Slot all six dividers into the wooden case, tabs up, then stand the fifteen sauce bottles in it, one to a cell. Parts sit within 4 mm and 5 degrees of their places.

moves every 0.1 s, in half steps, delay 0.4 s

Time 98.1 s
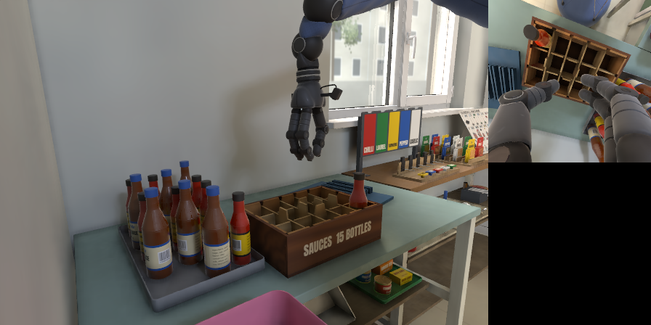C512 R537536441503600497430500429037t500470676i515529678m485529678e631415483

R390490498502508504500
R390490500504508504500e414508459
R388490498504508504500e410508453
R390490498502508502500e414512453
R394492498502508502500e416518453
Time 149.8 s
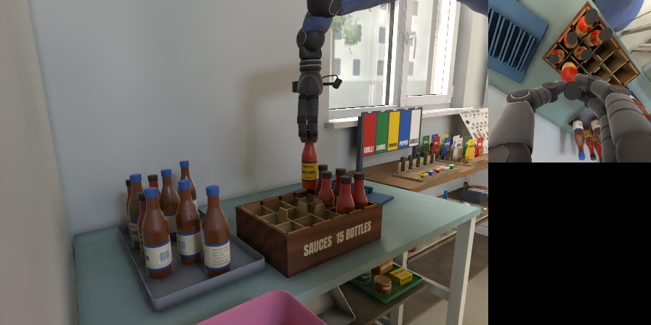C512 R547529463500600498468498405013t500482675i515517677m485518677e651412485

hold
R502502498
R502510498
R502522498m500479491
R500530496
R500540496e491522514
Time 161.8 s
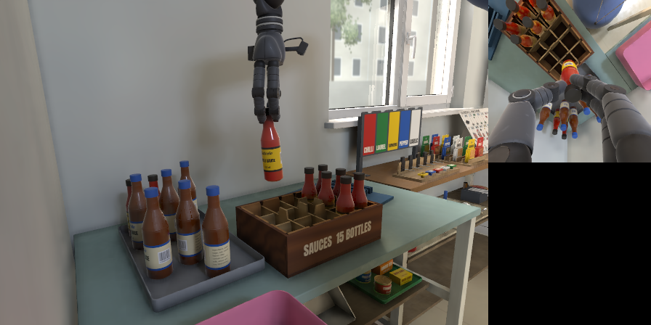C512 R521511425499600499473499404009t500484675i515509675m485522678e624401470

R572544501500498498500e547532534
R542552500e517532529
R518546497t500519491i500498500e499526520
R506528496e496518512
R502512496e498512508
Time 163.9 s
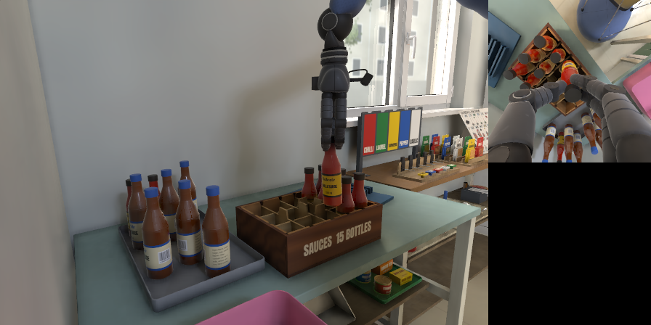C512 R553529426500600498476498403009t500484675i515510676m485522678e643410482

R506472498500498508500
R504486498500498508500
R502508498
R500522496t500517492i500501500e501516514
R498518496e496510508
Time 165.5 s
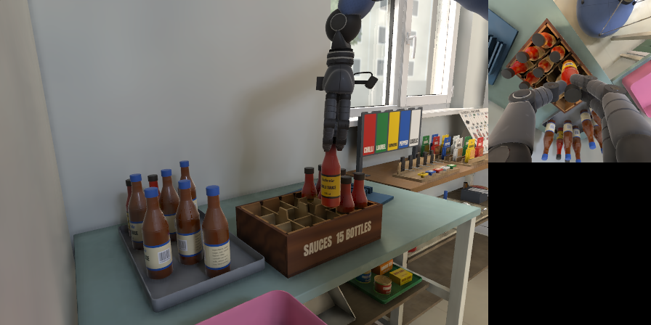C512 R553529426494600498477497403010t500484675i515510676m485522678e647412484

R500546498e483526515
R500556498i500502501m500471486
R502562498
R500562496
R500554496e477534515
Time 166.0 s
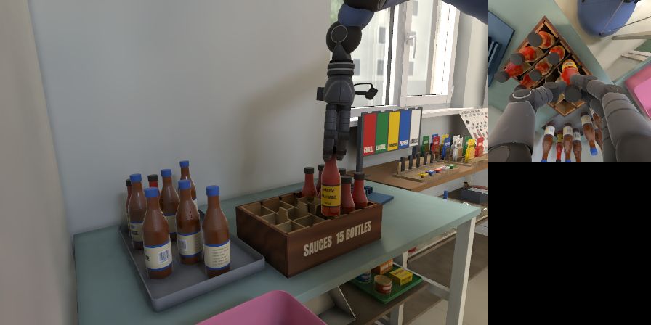C512 R553539426493600498477497403010t500484675i515510676m485522678e643417487

R500538496
R502524498
R502512498
R500504498
R500500498
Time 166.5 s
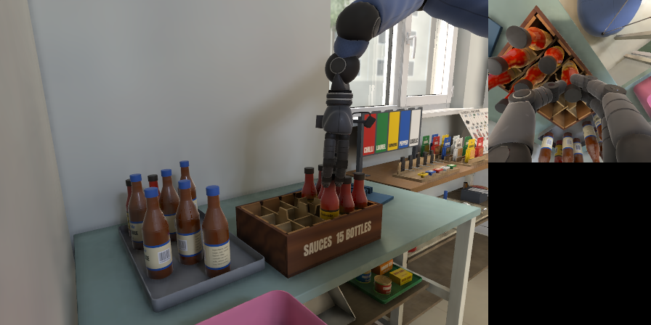C512 R553554426493600498477497403010t500484675i515510676m485522678e636425491

R500504498t500514494m500477490
Rt500505498i500501500m500492497
Rt500499500m500501500
Rt500498500i500502500m500502500
Rt500497500i500504501m500503500
Rt500496500i500506501m500503500
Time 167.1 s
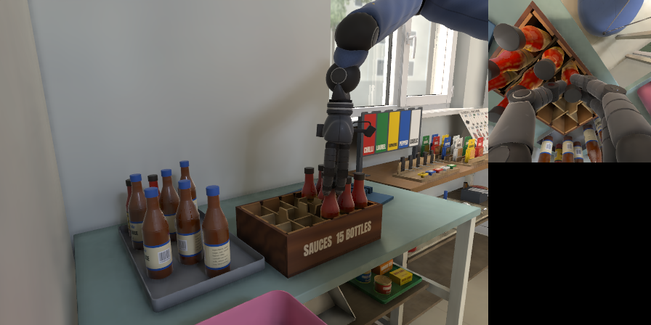C512 R553557426493600498477497403010t500484675i515510676m485522678e635427492

Rt500491501i500516502m500506500
R500498496i500518502m500506500
Rt500494501m500502500
Ri500505501m500497500
hold
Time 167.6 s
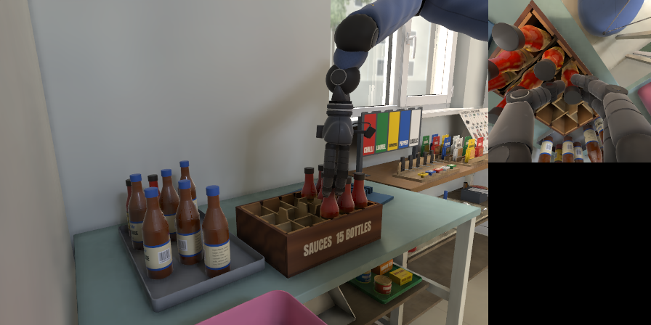C512 R553558427493600498477497403018t500479675i515514676m485527678e635427492

Rt500499500
Ri500499500
Ri500499500
hold
R500494498
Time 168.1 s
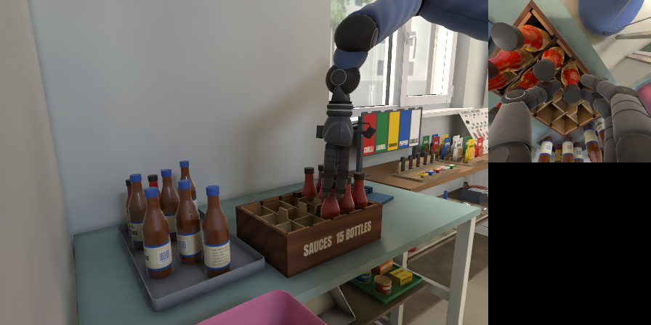C512 R553558426493600498477497403033t500472676i515528678m485527678e635427492

R500484498502500498500
R500468496
R498438496502500494500e515462479
R500416496502500492500e521448471
R500414496502500492500e521448471
R500426496502500494500t500498500i500502500m500502500e517460477
R498448498e511476486
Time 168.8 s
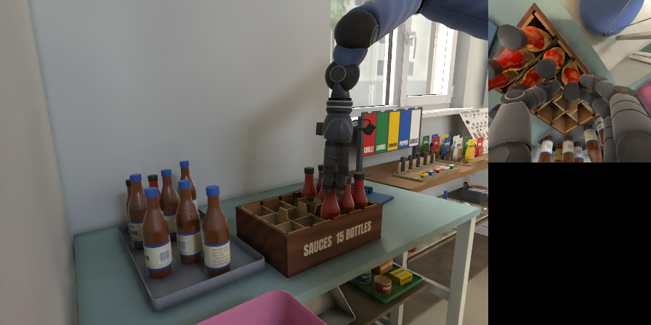C512 R553553426494600499477498403033t500472676i515527678m485527678e636423489

R498470498500500496500e506488492
hold
R500494496
hold
hold
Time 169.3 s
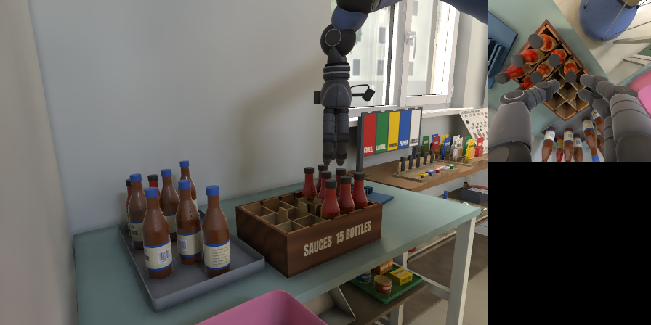C512 R553535426499600500477500403036t500470676i515529678m485528678e640413483

B501499502
B506493511
B515481526
B524469542
B531462553
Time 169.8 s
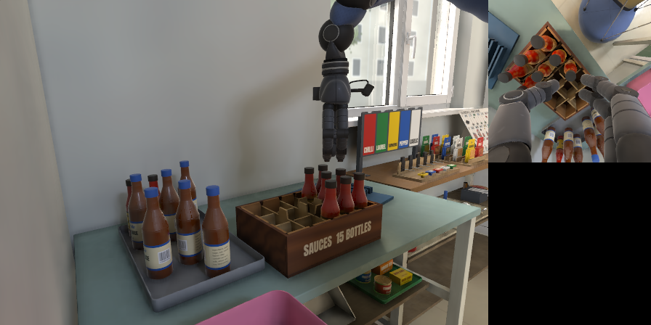C512 R553534426500600500477500403037t500470676i515529678m485529678e639412483

R500502504 B532462554
B528466547
B520475534
B509489516
hold
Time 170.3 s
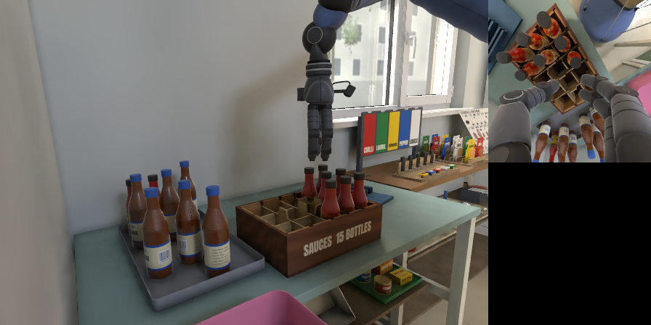C512 R541535433500600499490500401037t500470676i515529678m485529678e616413502

hold
hold
hold
hold
hold
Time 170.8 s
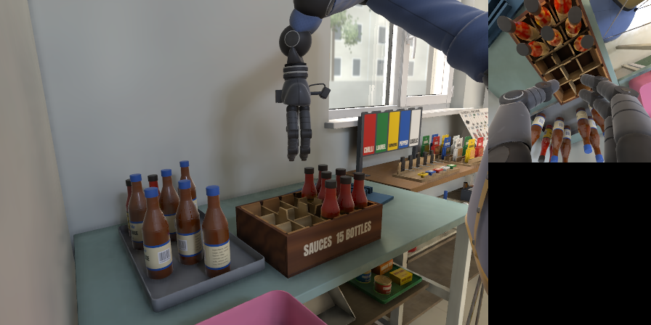C512 R532534434500600500498500400037t500470676i515529678m485529678e605412508

hold
R496486498
R484478503
R458478510
R431486517500498500500e469500487
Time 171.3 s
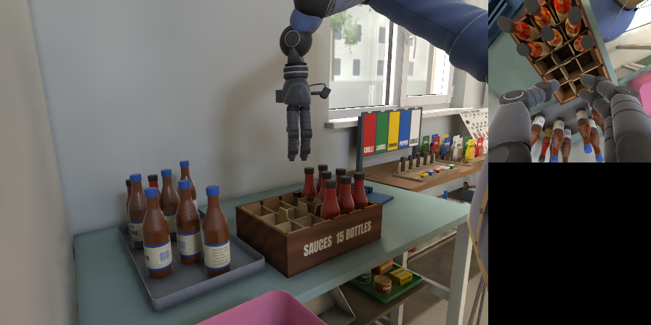C512 R532535435500600500498500400037t500470676i515529678m485529678e605412509

R407492522e453502480
R397496524502498500500e443506476
R393498526502496502500e441510476
R395498526e441510474
R395500526502498502500e439512472
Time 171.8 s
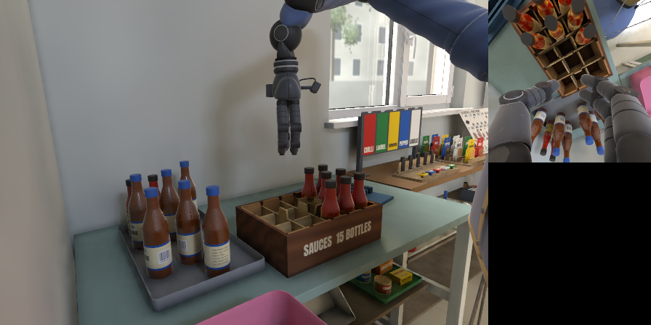C512 R522531438501600499499499400037t500470676i515529678m485529678e599411505

R395498526502498502500e437512468
R393500528502498502500e437514466
R393498528502498502500e435514462
R393498526502496502500e432516459
R393498526e432518455
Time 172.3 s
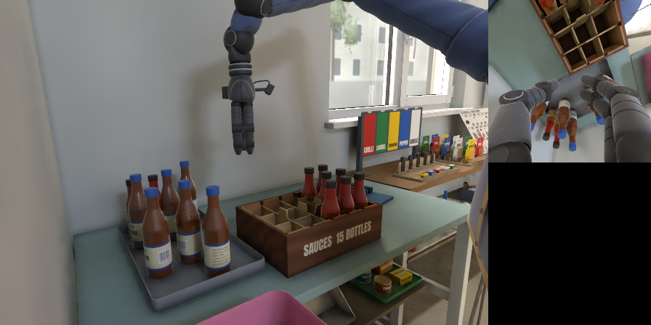C512 R493531445501600500501500400037t500470676i515529678m485529678e583413497

R393500526502498504500e430522451
R395498526502498504500e428524447
R393498526502496502500e424528441
R393498526e421534435
R395500524502498502500e419540429
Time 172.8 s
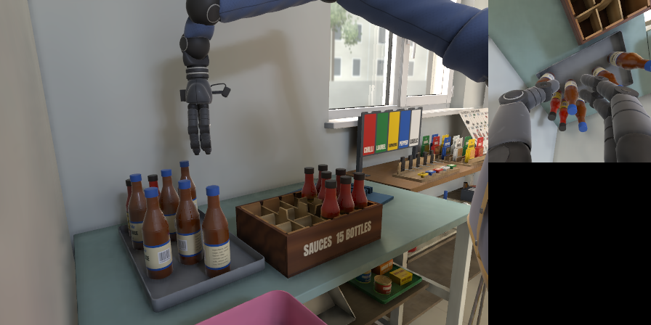C512 R462532454501600500503499400037t500470676i515529678m485529678e565417485

R405504522e423544429
R427516517502498504500
R452528510
R478528505
R494522500
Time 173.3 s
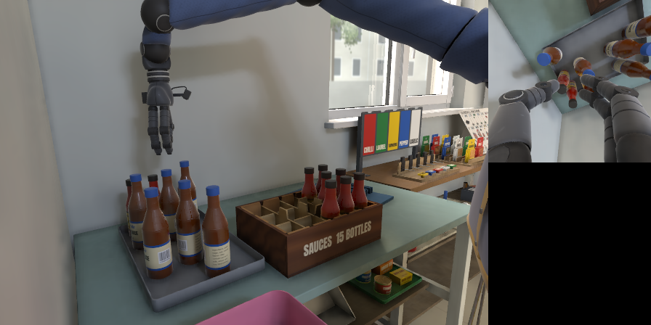C512 R437532460501600499505499400037t500470676i515529678m485529678e545425467

R500512498
hold
hold
hold
R502500498
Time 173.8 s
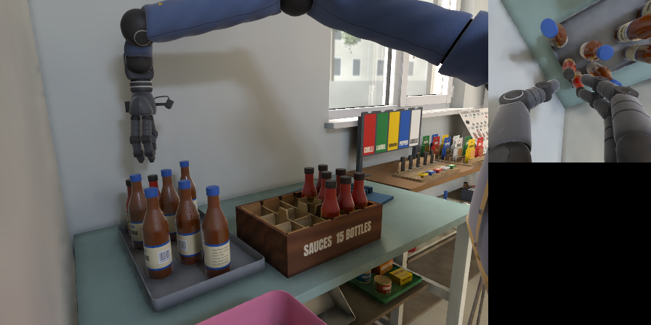C512 R428538463500600500506500400037t500470676i515529678m485529678e540431464

hold
hold
hold
hold
R502496498
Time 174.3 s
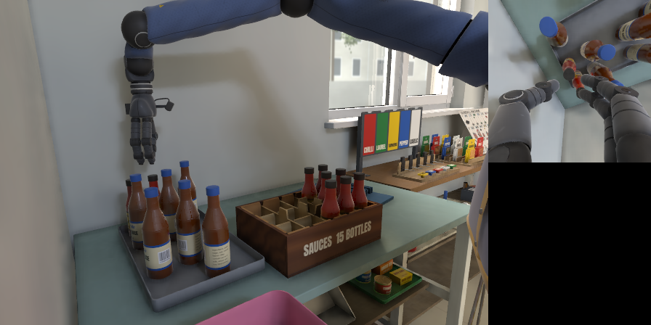C512 R428539463500600500506500400037t500470676i515529678m485529678e540431465

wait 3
R506506502
R508514506500500498500
R508528506
R502538500
R502546498
R500546496
R502544496
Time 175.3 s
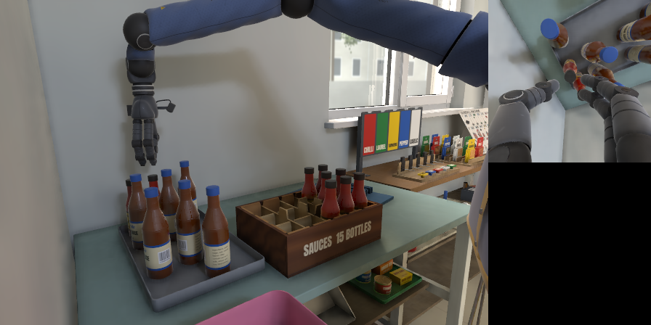C512 R429541464500600500506500400037t500470676i515529678m485529678e540433466

R502538498t500504500i500496500m500496500
R502528498t500511500i500489500m500489500
R502516498t500511500i500489500m500489500
R500506496t500511500i500489500m500489500
R500502496t500503498i500499498m500498498
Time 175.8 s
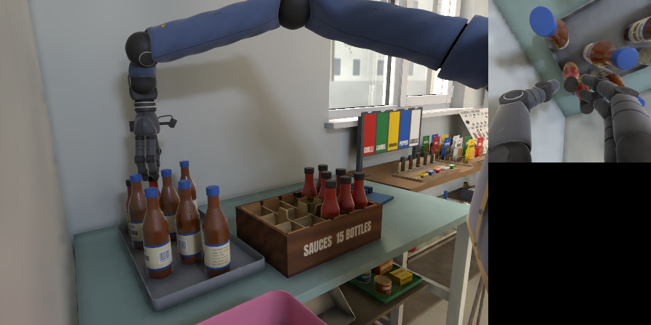C512 R429555464501600500506500400036t500470676i515529678m485528678e538440469

Rt500511494i500493496m500491496
Rt500520489i500486493m500484492
Rt500521490i500485494m500483493
Rt500520491i500485495m500482494
R502494498t500514495i500490497m500487496
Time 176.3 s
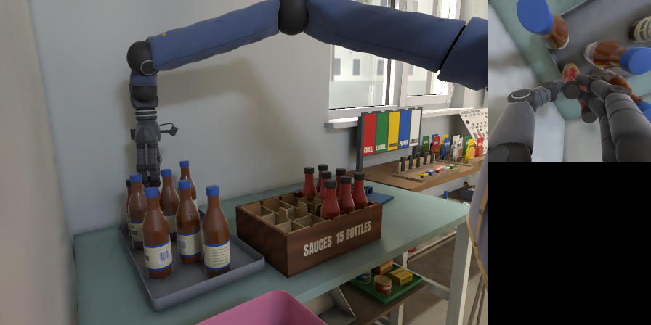C512 R429557464501600500506500400017t500480676i515519678m485520678e537442470

hold
R502494498
Rt500515494m500486495
hold
hold
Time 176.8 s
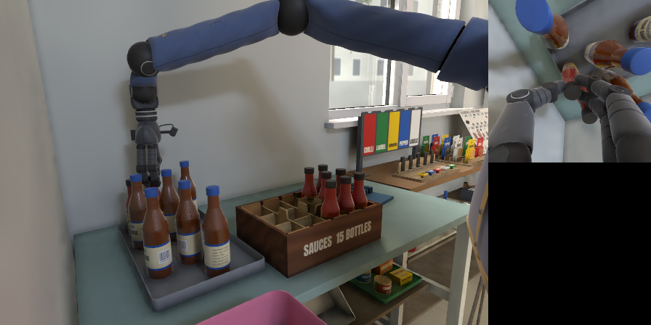C512 R429558464501600500506500400014t500482675i515518677m485519677e538442470

R502480498
R502460498
R500428496t500516493i500488496m500485494
R502404496
R506388496t500518492i500486495m500483494
R512384494t500521490i500484493m500481492
R526384491500502500500t500522489i500483493m500480492
R544392488500504500500t500523489i500482493m500479491
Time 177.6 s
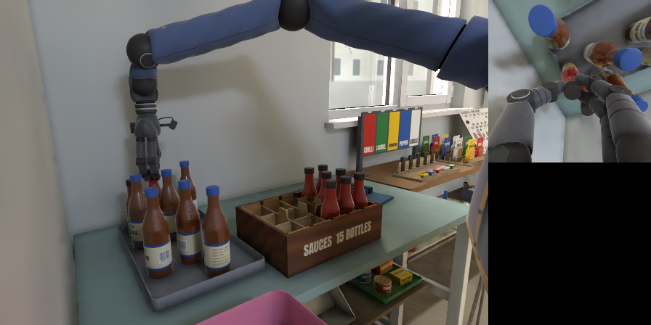C512 R429548464500600500506500400014t500482675i515518677m485519677e540435468

R567410485500506498500
R587428481500508498500e567444535
R601454476500508498500e578454553
R609474474498508500500e581468565
R613492472498510500500e584470559
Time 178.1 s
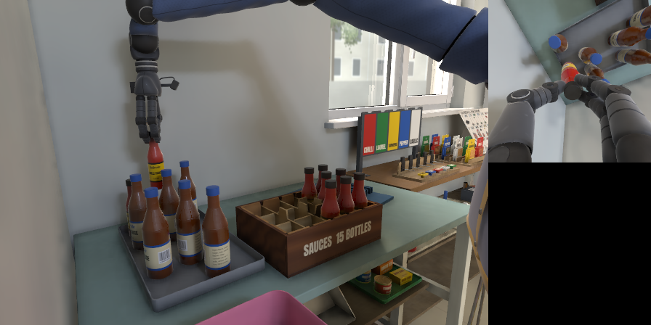C512 R436520463499600500504500400013t500483675i515517677m485519677e550419468

R615502474498510498500e584466549
R615506472498510498500e578478549
R613506472498510498500e574494557
R613508472498510498500e574502557
R615508474498510498500e574504555
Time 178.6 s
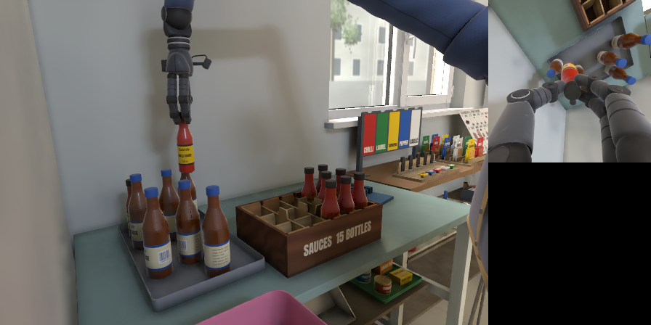C512 R463512457498600500496500400013t500483675i515517677m485519677e574407483

R615510474498510498500e572508551
R615508472498510498500e574508549
R615508472498510498500e574510545
R613508472498510498500e572510543
R613508472498510498500e572512539
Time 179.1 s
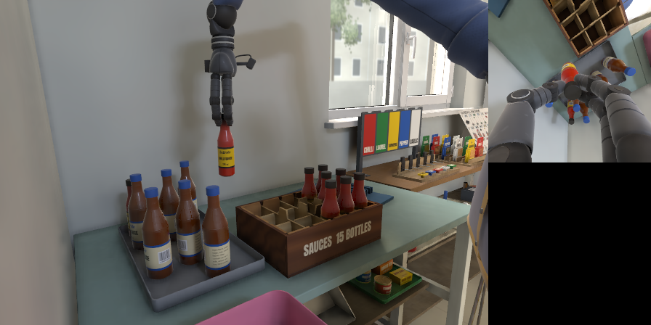C512 R496514451498600500487500401013t500483675i515517677m485519677e595405498

R613508474498510498500e571512537
R611512474498510498500e571516535
R603516474498510498500e563516532
R579530479498508498500e541522528
R550542486e515526525
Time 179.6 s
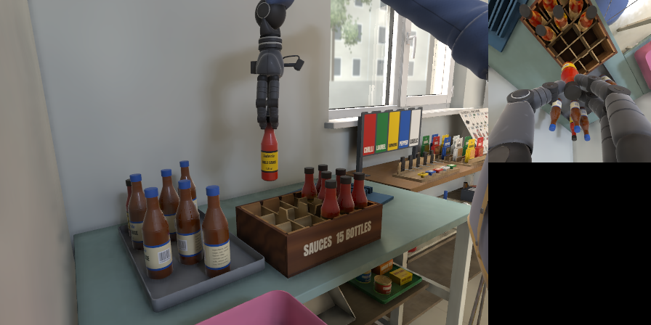C512 R523517445497600499479499402013t500483675i515517677m485519677e615407508

R524540491e499526520
R510528494500502498500e494520512
R502512496e498512508
R502504496e502508508
Re504506506
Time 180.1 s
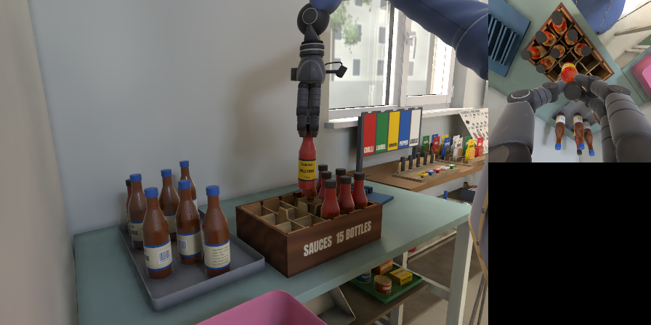C512 R543525441497600499473498404013t500483675i515517677m485519677e623411514

hold
hold
hold
hold
hold
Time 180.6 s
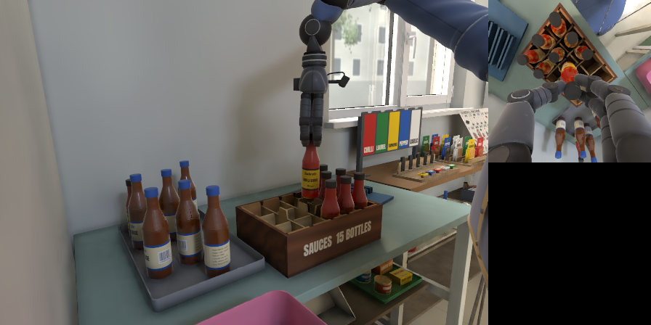C512 R544528441498600499472498404013t500483675i515517677m485519677e622412514

R500498496
hold
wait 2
R502502498498500498500
R502512500
R500524502498500498500
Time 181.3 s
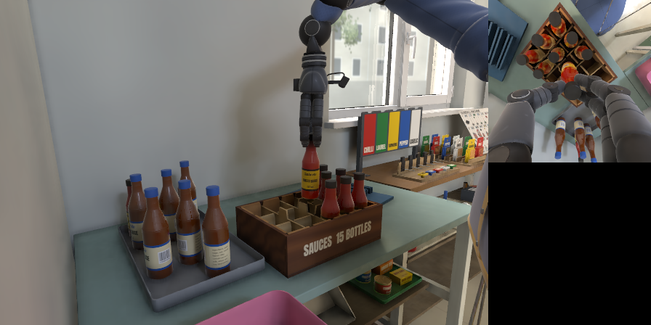C512 R543528440498600499472498404013t500483675i515517677m485519677e622412514

R500532502
R500540498498500500500e487524515
R502546498t500522490m500478491e484526513
R502556496500500500500e477532515
R502562498e471540515
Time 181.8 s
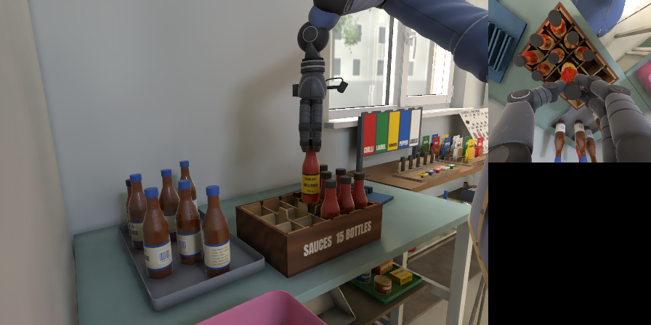C512 R543534441499600497472497404013t500483675i515517677m485519677e620416516

R500560498e471540515
R500554498e477536515
R500540496e484528511
R502524498
R502512498
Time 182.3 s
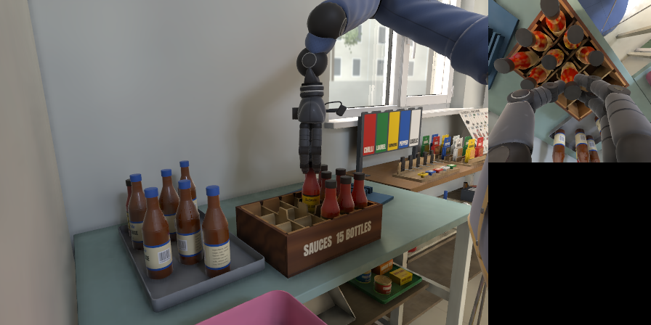C512 R543550441500600497472497404013t500482675i515517677m485519677e612423519

R502504498
R500500496
R500502496t500517493i500487495m500483494
Rt500506498i500496498m500494498
Rt500499500i500501500m500501500
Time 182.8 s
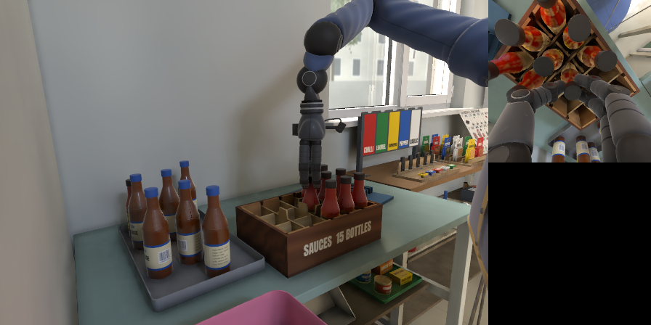C512 R544557441500600497472497404013t500482675i515517677m485519677e608428520

R502504498t500498500i500502500m500502500
Rt500497500i500503500m500503500
Rt500496500i500504500m500504500
Rt500493501i500508501m500506501
Rt500493501
hold
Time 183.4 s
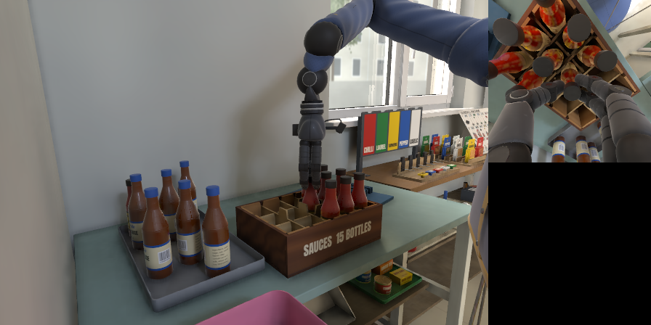C512 R544557441499600497472497404018t500479675i515519677m485521677e608428520

hold
hold
hold
R500484498t500498501i500503501m500502500
R500466496
R498438496i500502500m500502500e532470493
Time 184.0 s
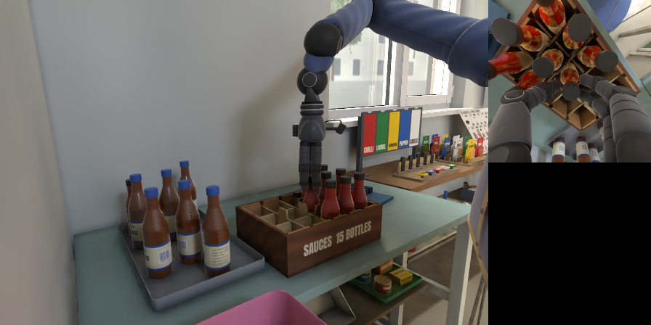C512 R544558441499600497472497404032t500472676i515526678m485527678e608428520

R494420498t500499500e538460487
R474426499e521464483
R450444502e493476482
R420466505e461486479
R400482508e441494476
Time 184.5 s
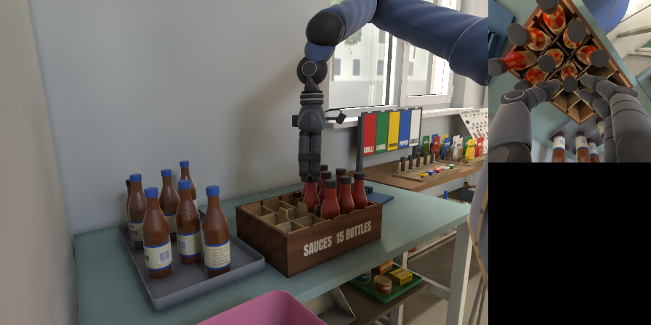C512 R543546441499600497472497404036t500470677i515529678m485529678e614422518

R392492508502500500500e431500471
R390492510e429502469
R392490510e431502467
R392490508502500502500e429502465
R390492508e427506463
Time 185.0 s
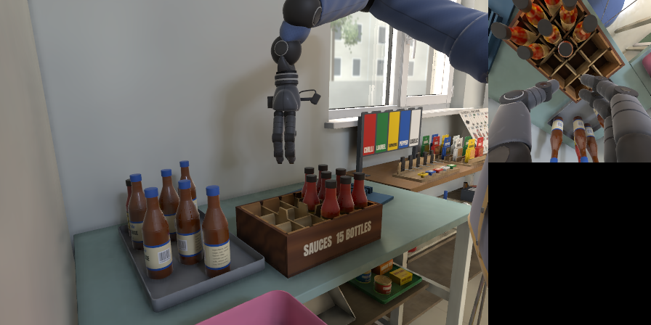C512 R522538443500600497472497404037t500470677i515529678m485529678e603417511

R390492510e428506459
R390492510502500502500
R388492508
R390490508
R390490508e426510445
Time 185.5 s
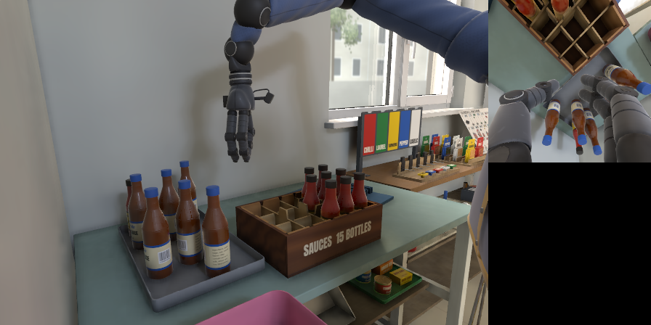C512 R493536446501600497472498404037t500470677i515529678m485529678e584417501

R390490510504500502500e426510437
R390490510e423516433
R390492508e423522431
R390492510e421526427
R390492510e419532421
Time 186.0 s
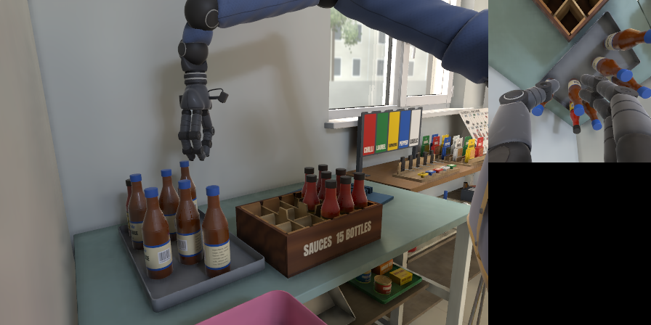C512 R463535449501600498472498404037t500470677i515529678m485529678e564419486

R390492508e417538411
R394494508504500502500
R400496508
R426512505
R452526504
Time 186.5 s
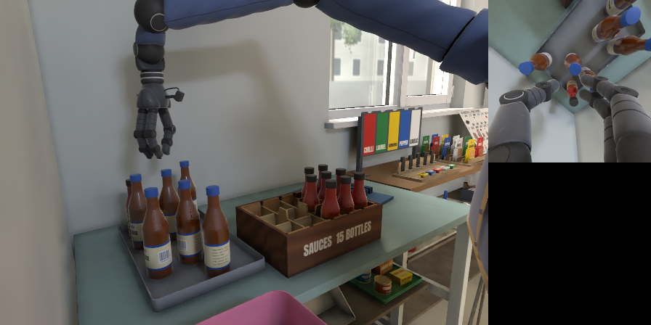C512 R434533452501600498472499404037t500470677i515529678m485529678e544426465

R478528503
R494520500
R502512498
hold
hold
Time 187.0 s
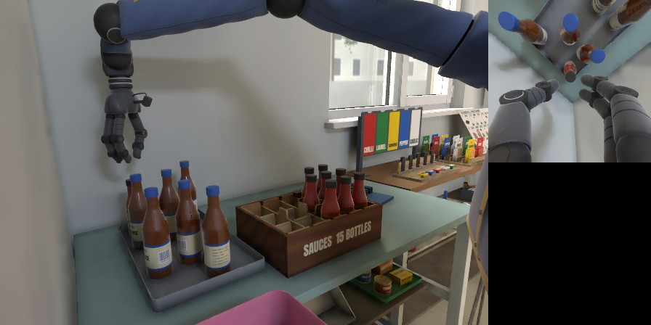C512 R416538454501600499472500404037t500470677i515529678m485529678e529437449

hold
R502512498
R502528498
R502550498502500502500
R500562498
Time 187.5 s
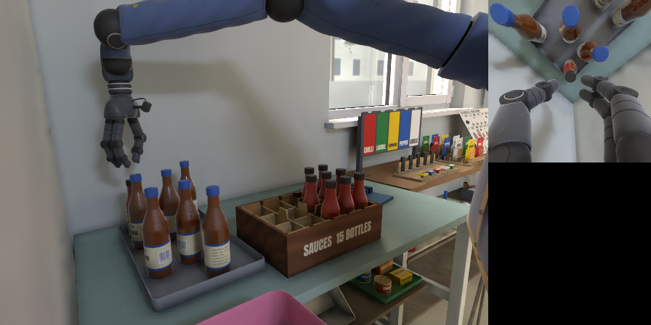C512 R416539454501600500472500404037t500470677i515529678m485529678e529438449

R502564498
R502554496t500505500i500496500m500495500
R502538496t500512500i500489500m500487500
R502522496t500512500i500489500
R502508498t500507500i500493500m500497500
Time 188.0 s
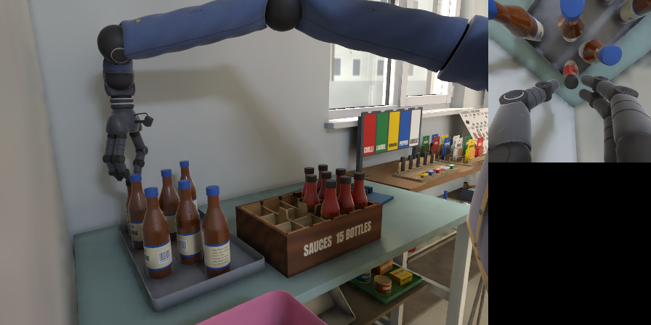C512 R416552454500600501472501404037t500470677i515529678m485529678e528445454

R502504498t500506498i500496499m500495498
Rt500515493i500490496m500488495
Rt500523488i500483493m500481492
Rt500523489i500483493m500481492
Rt500519492i500486495m500483494
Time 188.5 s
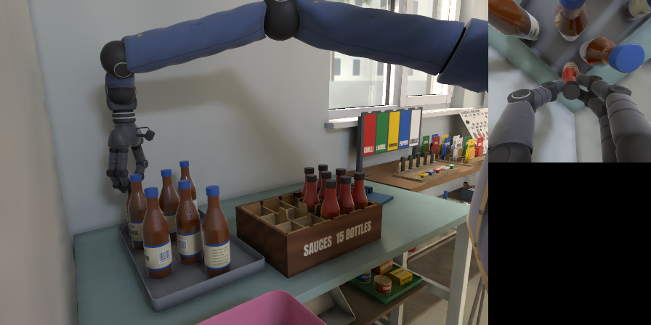C512 R416558454500600501472501404017t500480677i515520678m485520678e528448456

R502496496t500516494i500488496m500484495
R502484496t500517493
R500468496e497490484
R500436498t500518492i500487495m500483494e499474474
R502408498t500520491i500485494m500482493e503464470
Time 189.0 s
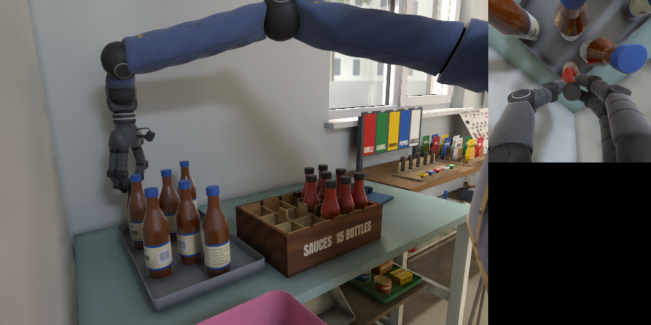C512 R416558454500600501472500404013t500482676i515518677m485519678e528448456

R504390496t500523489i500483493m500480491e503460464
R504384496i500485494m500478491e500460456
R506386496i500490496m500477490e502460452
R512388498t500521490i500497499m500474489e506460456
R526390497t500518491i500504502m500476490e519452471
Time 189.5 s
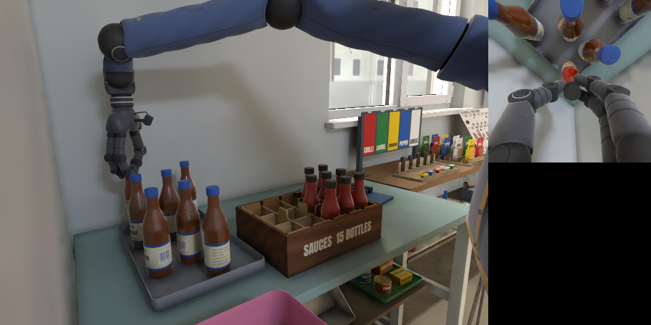C512 R416542454499600501472500404012t500482676i515513676m485520679e530438452

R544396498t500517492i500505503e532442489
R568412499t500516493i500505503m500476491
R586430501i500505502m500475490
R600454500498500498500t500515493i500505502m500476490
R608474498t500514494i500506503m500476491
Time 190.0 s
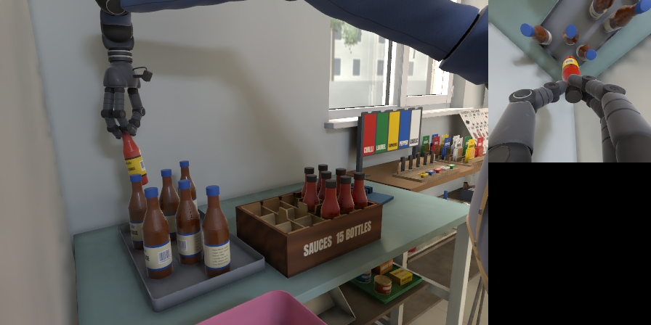C512 R421513454499600501472500404007t500485675i515506673m485524680e537422447

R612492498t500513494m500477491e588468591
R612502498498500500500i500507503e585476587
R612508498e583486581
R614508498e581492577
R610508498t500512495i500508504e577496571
